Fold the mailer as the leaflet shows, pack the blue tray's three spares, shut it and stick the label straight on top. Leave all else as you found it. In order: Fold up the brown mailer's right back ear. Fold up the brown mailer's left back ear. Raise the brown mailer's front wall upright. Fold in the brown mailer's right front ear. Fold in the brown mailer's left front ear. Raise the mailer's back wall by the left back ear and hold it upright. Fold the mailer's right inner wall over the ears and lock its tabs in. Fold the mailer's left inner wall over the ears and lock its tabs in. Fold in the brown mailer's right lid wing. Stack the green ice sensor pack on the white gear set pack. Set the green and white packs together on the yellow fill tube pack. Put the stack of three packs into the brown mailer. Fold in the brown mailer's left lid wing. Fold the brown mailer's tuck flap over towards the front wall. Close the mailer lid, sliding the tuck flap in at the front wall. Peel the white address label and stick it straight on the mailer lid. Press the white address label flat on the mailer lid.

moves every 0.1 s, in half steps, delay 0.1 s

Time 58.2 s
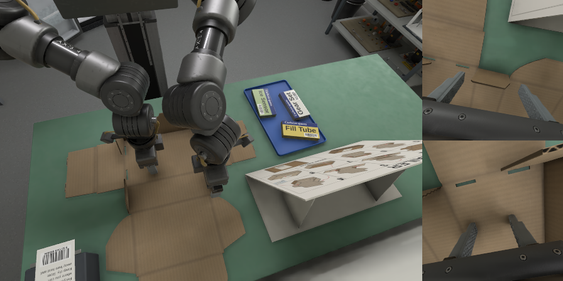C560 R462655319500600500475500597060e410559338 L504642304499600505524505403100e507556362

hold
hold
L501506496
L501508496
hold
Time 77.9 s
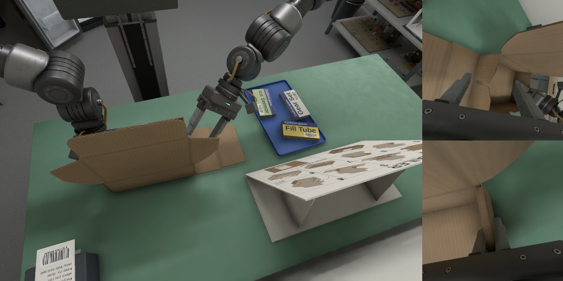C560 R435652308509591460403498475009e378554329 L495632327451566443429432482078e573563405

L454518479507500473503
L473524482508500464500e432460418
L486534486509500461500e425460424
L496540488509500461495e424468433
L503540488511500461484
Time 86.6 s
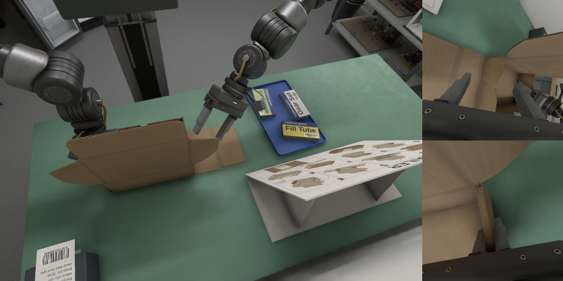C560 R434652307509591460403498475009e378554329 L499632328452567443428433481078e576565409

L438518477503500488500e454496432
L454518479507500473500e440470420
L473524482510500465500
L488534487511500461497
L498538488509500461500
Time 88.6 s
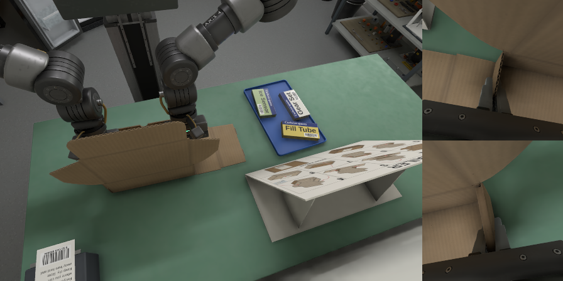C560 R435652308509591460403498475009e378554329 L491651320512591459403502475003e529554368

R500512500496500505500 L501496498500498504500
hold
R498512499
hold
R500500500500500500500 L500500500
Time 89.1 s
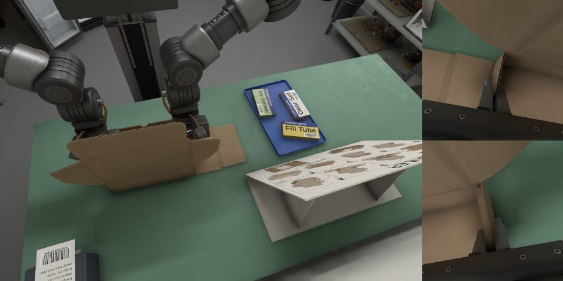C560 R435652308509591460403499475009e378554329 L491651319510591460403499475003e531554369

hold
hold
hold
hold
R500504500 L500496500500500500531
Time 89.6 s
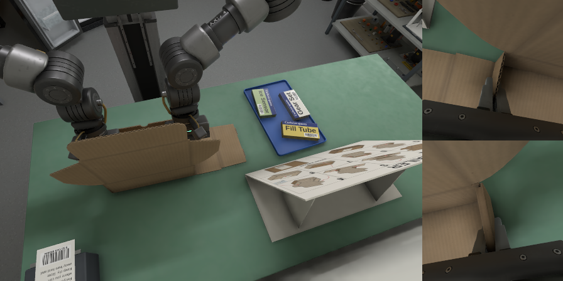C560 R435652307510591460403499475009e378554329 L491651319510591460403499475003e531554369

R498506499 L499486502
R498510499 L497460507
R498512499 L496436516
R498516499 L496420516
R498518499 L499420519500500500516
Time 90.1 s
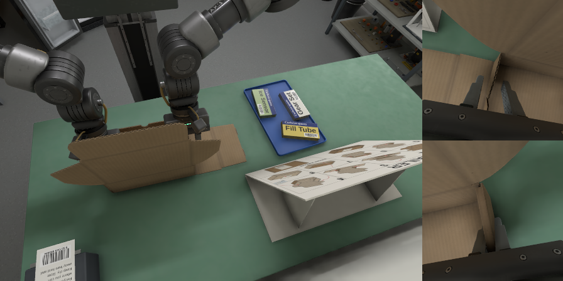C560 R435652308510591460403499475009e378554329 L491642321510591459403499475034e532548370

L520450536502500501500
L547484555504500500500e549476533
L565502552504500500500e563488541
L577508540504500501500e571498548
L581518528506500502500
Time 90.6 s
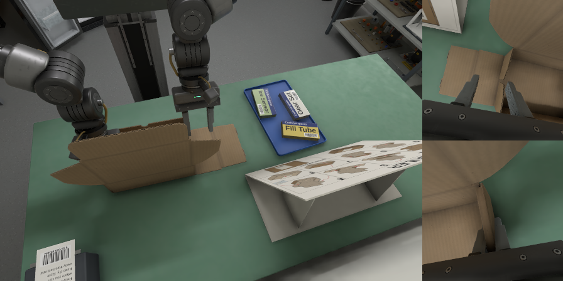C560 R435652308509591460403499475009e378554329 L499631332510591460403499475050e542539377

L584526521506500500500
L582534516
L581536513504500500500
L580538511
L579540508504502501500
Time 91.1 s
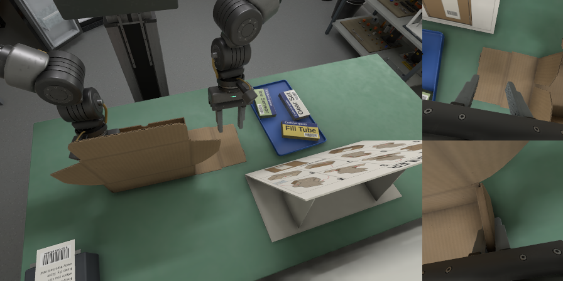C560 R435652308509591460403499475009e378554329 L521638339509593464403500475050e561545391

L578542505504502501500e541526547
L571546505
L540544501
L513542499
L498534495
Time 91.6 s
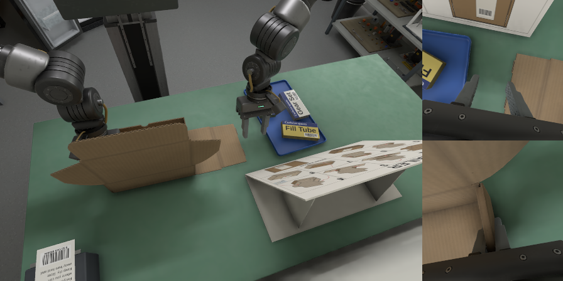C560 R435652308509591460403499475009e378554329 L539649341508594466403499476050e571553402

L495528496
L495520496
L496514499
L499508497502500501500
hold
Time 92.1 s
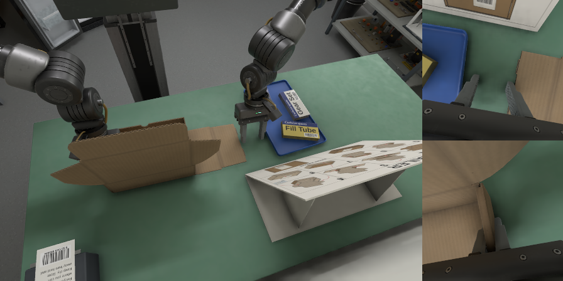C560 R435652308509591460403499475009e378554329 L539655341509594466403500476050e570557400

hold
L493504495501500498500
L489502496502500494500
L481502493
L478504491
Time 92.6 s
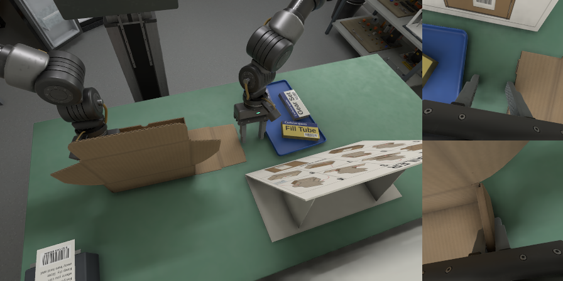C560 R435652308509591460403499475009e378554329 L538655340511594467403503476049e568557398

hold
L490504494
hold
hold
L490500494500500506500
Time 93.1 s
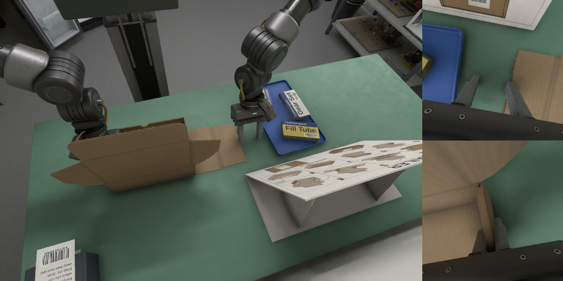C560 R435652308509591460403499475009e378554329 L537655340512594467403503475049e567557397

L490496494497500512500
L490492494494500515500
L488490493493500517500
L485488494493502519500
L483484493493502519503
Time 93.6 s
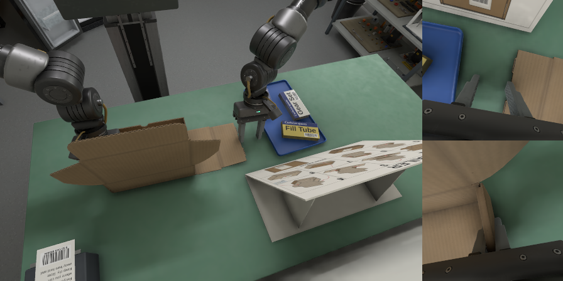C560 R435652307509591460403499475009e378554329 L536654340503593464403493475049e571557402

L483482493493500519500
L484484491491500518500
L484490491493502512500
L488498493497502507500
hold
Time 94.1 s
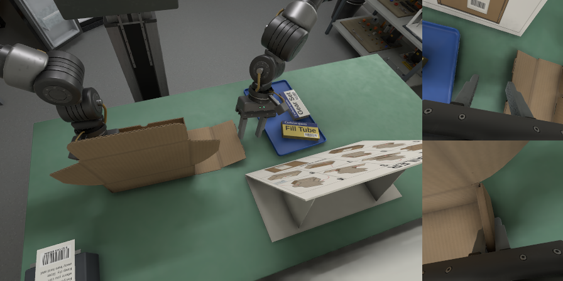C560 R435652307509591460403499475009e378554328 L535650340492591459405480476051e576558410

hold
hold
hold
L480494492494500515504e507500514
L471488491490500526507e517510533
L464490488485500531500e518520535
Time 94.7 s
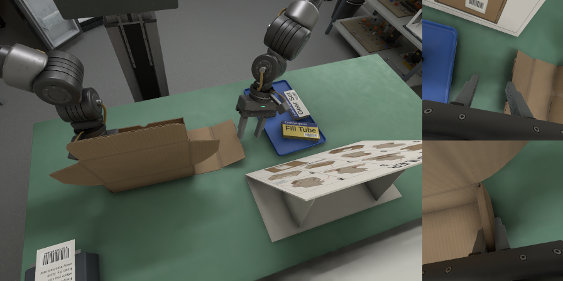C560 R434652307509591460403499475009e378554328 L534649340486589456407474476056e577558412

L456494487485498531505e515530532
L453472483488498525500e511516522
L452446481489498522506e505494509
L444440478491500522500
L437448475493500523505
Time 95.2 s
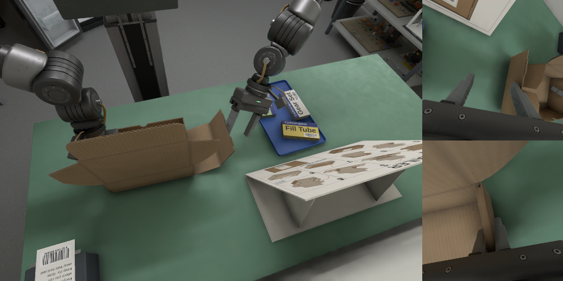C560 R434652307509591460403499475009e378554329 L522640336467577446416450479067e581561419

L429462473495500522500
L421474470495500522506
L416488468496500520500
L418500469496500516500e473514448
L421510472498500510500e469516444
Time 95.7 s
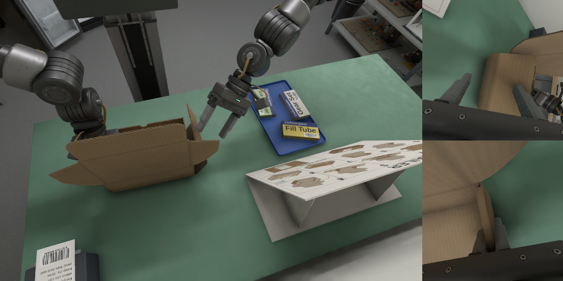C560 R434652307509591460403499475009e378554329 L502631330453567443428433482078e578563412

L426518475e460516439
L439520475503500486500e453498429
L453522477508500471503e437474416
L470524479510500465500e432462417
L485534483511500461500
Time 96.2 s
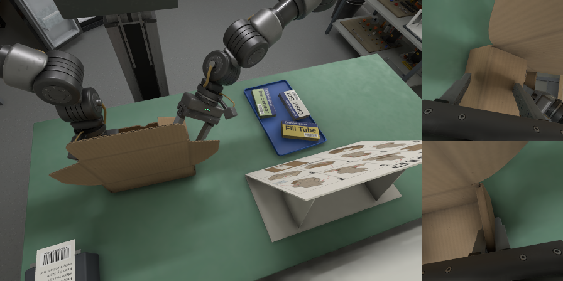C560 R435652307509591460403499475009e378554328 L485636324460573444422441480081e566563394

L498538484510500459495
L505542487510500459484
L510540487511500461500
L515538489510498459476
L519532490510498459500
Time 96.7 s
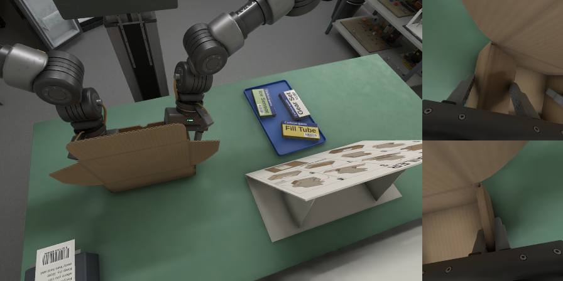C560 R435652307509591460403499475009e378554329 L485645321488587452406475477058e546556377

L519526490511500463482
L523522492509500471500
L519518490506500479490e455492482
L520514493503500486487
L520512493501498492490
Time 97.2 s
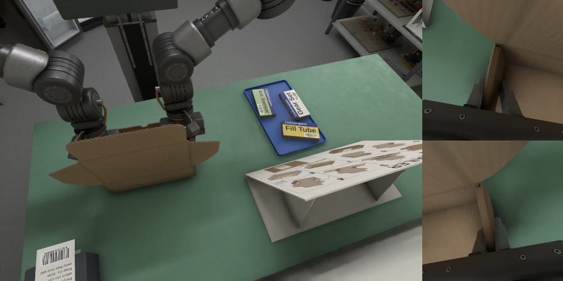C560 R435652307509591460403499476009e378554329 L488649321512590458403501476027e528553368

L519512495503498493490
L519512495505498493490
L517510496505496493490
L514510497504496495490
L512508496503498497492
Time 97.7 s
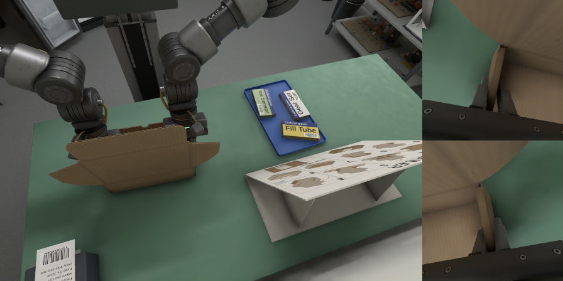C560 R435652307509591460403499477009e379555329 L490649320509590458403499476016e531553369

L510506496503498499493
L509506495503498499500
hold
hold
L503502497501498503500
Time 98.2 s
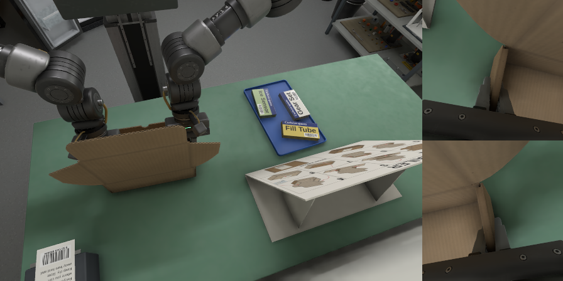C560 R435652307509591460403499477009e379555329 L491649320508590458403497476010e533553370

L501498496499498508500
hold
L501498496500500506496
hold
hold
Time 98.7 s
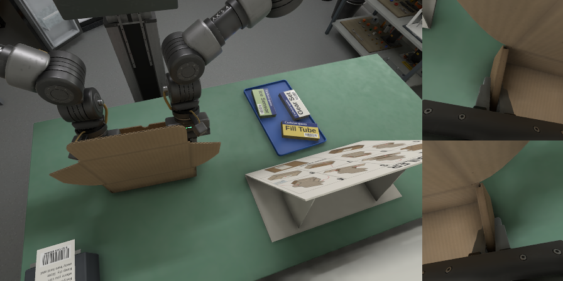C560 R435652307509591460403499477009e379554329 L491649321509590458403498476009e533553370

hold
hold
L501502496500500500510
L501508496502500490503
L503512497503500482500
L503516497504498480500
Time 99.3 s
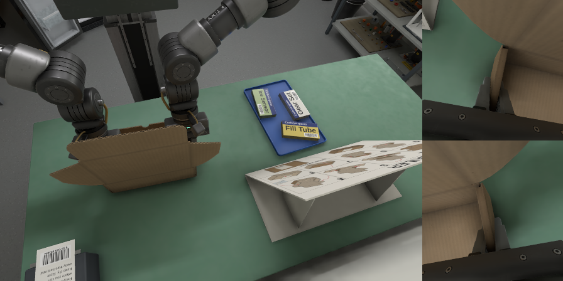C560 R435652307509591460403499477009e379555329 L491649321512590458403502476017e530553368

L501520498503498488500
L500530500
L499538502
L499544504
L499548504
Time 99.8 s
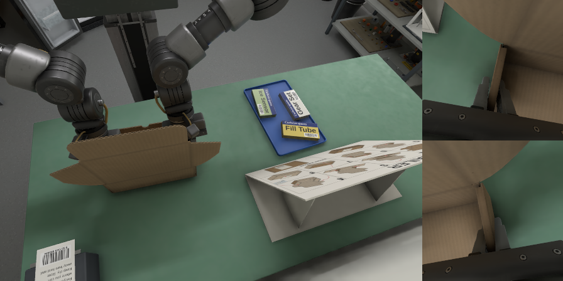C560 R435652307509591460403499476009e379555329 L492650321519589459403510476015e525554366

L499552504
L499550504500498494500
L499548502499498493510
L499548504499498493504
L499550504
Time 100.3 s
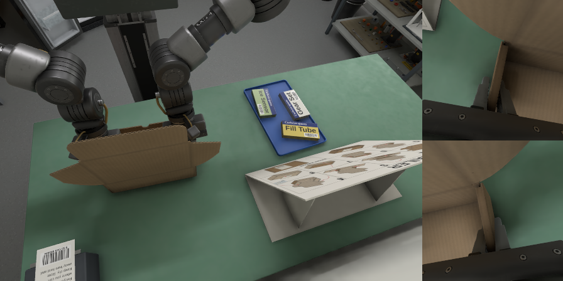C560 R435652307509591460403499476009e379555329 L492652321518590461403509476015e525554366

L499550502
L499546497
hold
hold
hold
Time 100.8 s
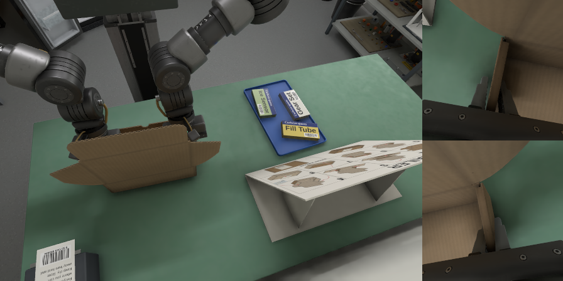C560 R435652308509591460403499476009e379555329 L491653322518592466403510477019e525555366

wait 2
L500542494
L500544494484498491493
hold
L502544494482496491500
hold
L500544494483498489504
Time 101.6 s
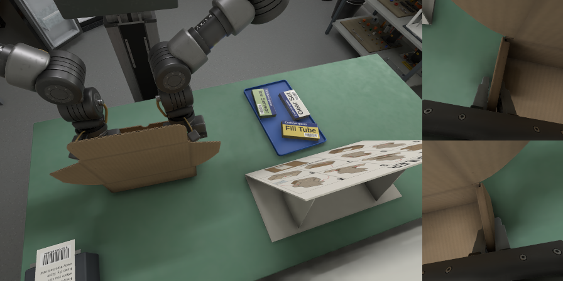C560 R435652308509591460403499476009e379555329 L491654322517593467403510477015e525555366

hold
hold
hold
L500544494482498491500
hold
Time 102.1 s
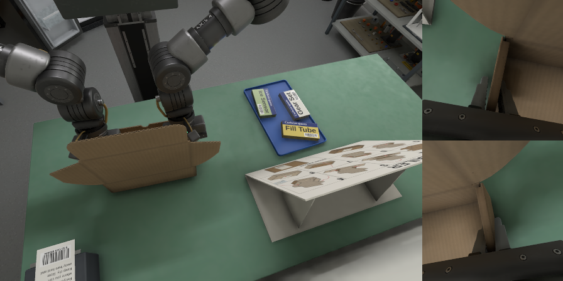C560 R435652308509591460403499476009e379555329 L491654322517593467403510478019e525555366

hold
L499520491483496500496
L497500486482496508500
L500490483481496505500
L502486484
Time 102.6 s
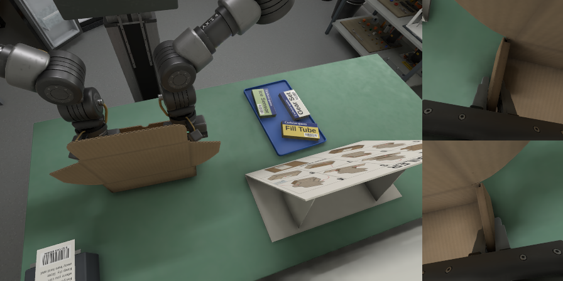C560 R435652308509591460403499476009e379555329 L491653322512593465403504476015e528555367

L500496489
R498518499500496500525 L499506493494500498492e494500498
R498512499 L500510496e494500498
R500506500
R501504498
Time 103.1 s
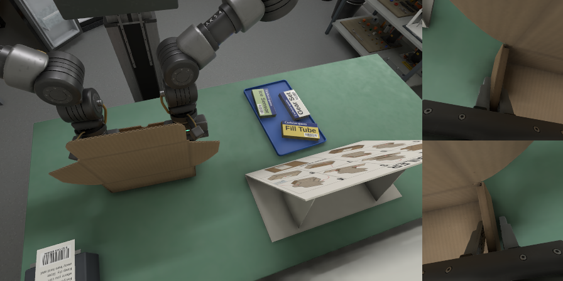C560 R435652308509592461403499475033e378555329 L491651320511591460403502477009e529554368

R501504498 L501510496500498496497
R501498498
R501484498
R499458504
R497434514
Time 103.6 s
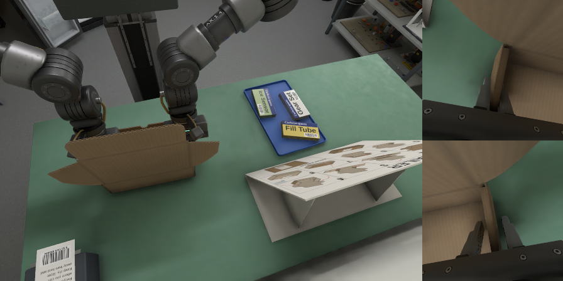C560 R435648308510591460403499474034e377551329 L490651320511591460403501477009e529554368

R497420518
R494420515503506499536e493434512
R475440503514534493500
R457462495525564486500
R448472490531580482500
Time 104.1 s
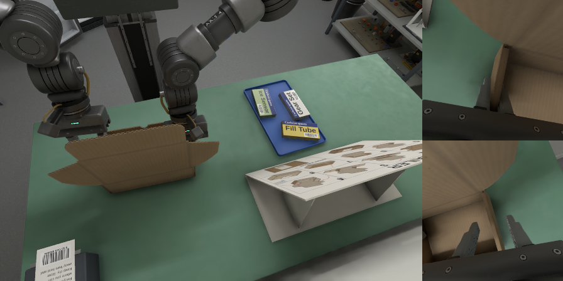C560 R431630311507593464400504491059e374539331 L490651320511591460403501477009e529554368

R447476487533582481500
R448482484533580481500e442488505
R450486475532580480500e446488506
R457490461532580480500e452506502
R470496451531580482500
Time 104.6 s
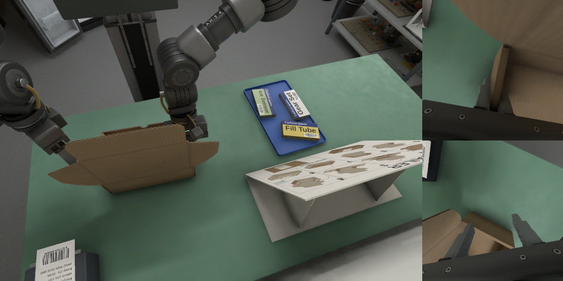C560 R417624307507599489425512565070e358536331 L490651320511591460403501477009e529554368

R492502445532582480500
R512506449529574482500
R513506467519546490500
R507502488506516496500
hold
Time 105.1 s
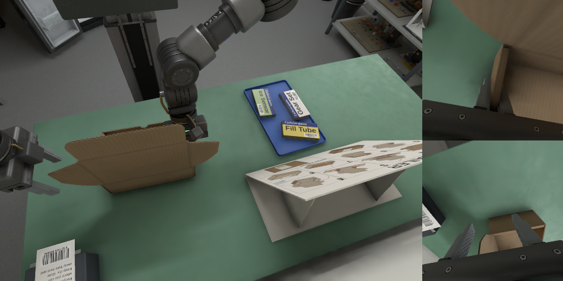C560 R416624295519598506475499597070e356544330 L490651320511591460403501477009e529554368

hold
hold
hold
R498502499
R497500503
hold
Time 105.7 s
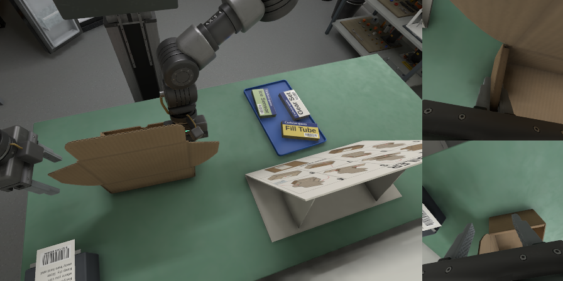C560 R416624296520598505475500597070e355544330 L490651320511591460403501477009e529554368

hold
hold
R530504506502502501500
R555506518502504501500
R541506538
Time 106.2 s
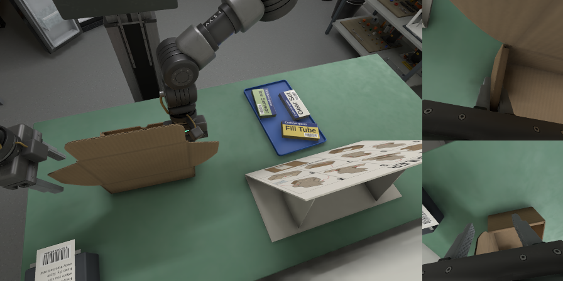C560 R420625297520598505476500597070e357544330 L490651320511591460403501477009e529554368

R512502555
R506502561496500500500e477494504
R519502559490500503500
R541500553486502507500
R556500542481502510500
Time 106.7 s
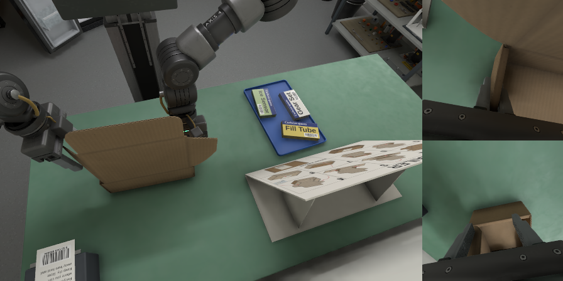C560 R425626312518598500478504597071e356544330 L490651320511591460403501478009e530554368

R565500526474502511500e585468504
R568502508471500512500e601462511
R564504480472500510500e596476513 L506510500500496496500
R560506459474500507500
R544506449478500502500
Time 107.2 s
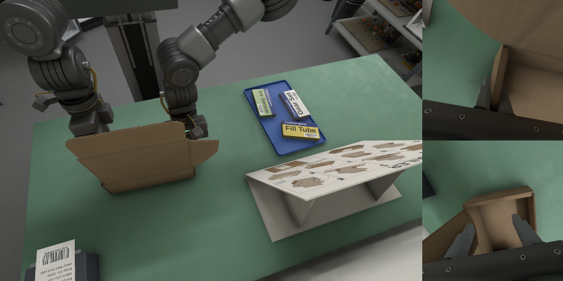C560 R442626314507597476479525594070e378538331 L491651320511591460403501476009e529554368

R528506451486498498500
R515504467492498499500
R503500493
R488494530504500501500
R473484560510500502500e478476502 L502510501500502496525
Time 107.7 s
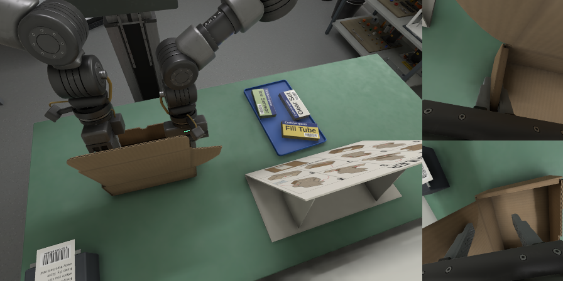C560 R446627307507594468478533592070e386539332 L491651320512591460403502475009e529554368

R459476576516500502500e468452509 L502506501
R447476578521496506500e464452509 L500500500
R455484559513472512500e469466507 L500496500
R465494538503446514500 L502494501
R474500526498434516500 L501468507
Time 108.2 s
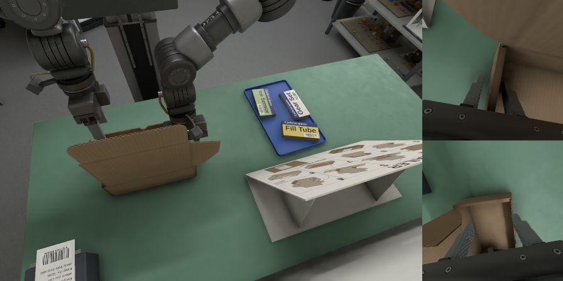C560 R436622325505598479463521591070e378530334 L491651320513591460403503475034e528554368

R475500524496432516500 L498436514
R474498526496432516500 L495418517
R474500528496432516500 L500416522500500500537
R474500526496432516500e490484504 L526434538504500501500
R478500523496434516500e490484504 L558460554506502502500
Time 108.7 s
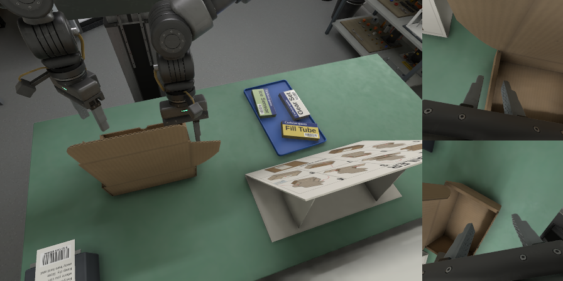C560 R429622332504597478414515549070e374527335 L491633325513590459403503476038e530542370

R480500524496432516500e488488504 L575472560506504502500
R480500524496432516500e486490503 L578476564507504503500
R475500524496434516500e486490503 L575478565507502503500
R476500523497438514500e488492504 L573484564506502500500e576484569
R484500513499460508500 L575488565506504500500e573490577
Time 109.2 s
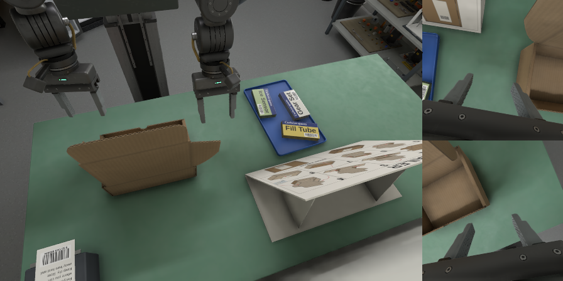C560 R423622338505597477401502488070e371523336 L511626341510593464402502478071e551534386

R496500505 L575492565507504503500e574498584
L577496566507502503500
R502500501 L577500566507502503500
L575504565507504503500
L573512564506504500500
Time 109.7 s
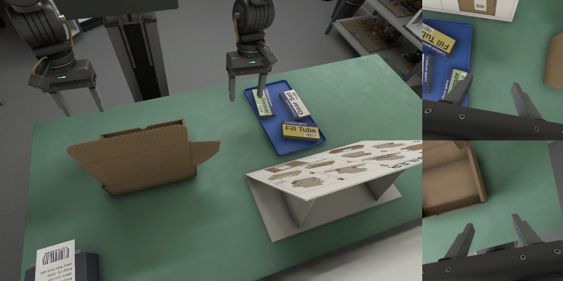C560 R422622339505597477403500477070e370523336 L532624359506595470402501482071e571535409

L570530561506502500500
L566548555506502502500
L559562547507504503500
L550566542
L530544527
